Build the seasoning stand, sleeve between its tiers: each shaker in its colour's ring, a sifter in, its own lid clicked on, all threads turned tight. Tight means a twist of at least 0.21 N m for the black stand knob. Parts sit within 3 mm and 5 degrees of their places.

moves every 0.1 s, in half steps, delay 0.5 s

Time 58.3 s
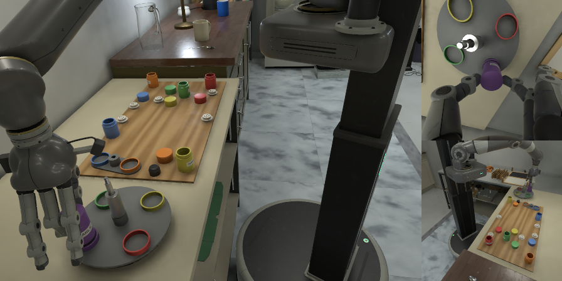C534 R424604347500600500516500401040t500466675i530603673m500531677r470595676e478492419

hold
hold
Rt500521494i500506496m500468488
Rt500510498i500502499m500484496
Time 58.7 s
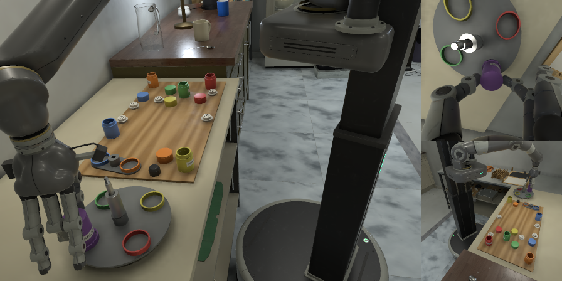C534 R424607347500600500516500401040t500466675i530603673m500531677r470595676e477495419

R500498500t500499500i500501500m500500501
Rt500499500m500501500
Rt500498500i500499500m500502500
Rt500497499i500498501m500503499
Rt500494500i500506496m500506500r500510495
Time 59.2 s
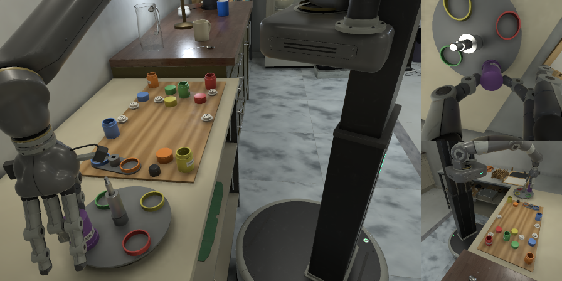C534 R424607347500600499516499401041t500466675i530604673m500531677r470595676e477495419

Ri500514490r500516491
Ri500515490r500517490
R500486500i500514489r500515490
R502470500i500509493r500512492
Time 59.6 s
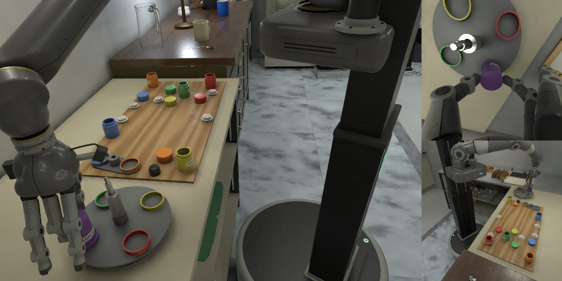C534 R424607347500600499516499401045t500464676i530603673m500533678r470595676e477495419

R501446504i500506495r500509493
R504428509t500501500i500503497m500499500r500506495
R517428533t500504500m500496500
R531442565i500501499
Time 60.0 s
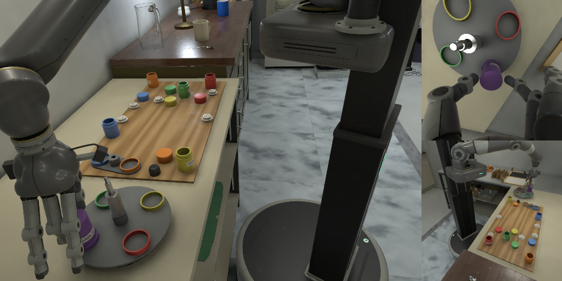C534 R424607347500600500516500401056t500459675i530616664m500538678r470612667e477494419

R542456587t500505500m500496500r500501499e511428587
R546468596t500504500m500496500
R548482598t500501500m500499500
R549492601t500507499i500500499m500489498r500497503
